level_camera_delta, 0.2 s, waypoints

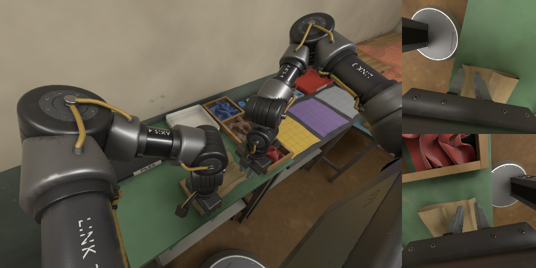R 194 583 350, 0 100 0, 60 0 -80, 24. L 28 583 222, 1 100 0, -60 0 80, 24. Base. Camera 615, 3 74 67, 100 -5 0

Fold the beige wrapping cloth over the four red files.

R500499499500500500497 L501499500500500500500 B500500500
